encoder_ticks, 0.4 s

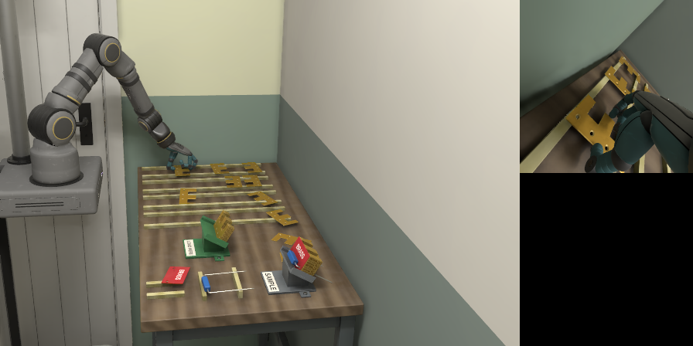R joints -41 38 3 112 93 -25 -58, 433 271 858, -2 0 -100, 100 1 -2, 28, tips 13 11 91, 13 68 91, 5 36 61. Torso joints 591. Base. Camera 321 -1751 1626, 17 92 -36, 98 -17 3
1587,2476,2085,3323,3111,1762,1386,28,13,11,91,13,68,91,5,36,61,591,0,0,2048

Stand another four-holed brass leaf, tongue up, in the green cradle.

1593,2460,2092,3328,3133,1758,1360,13,13,17,90,14,61,90,5,36,56,591,0,0,2048
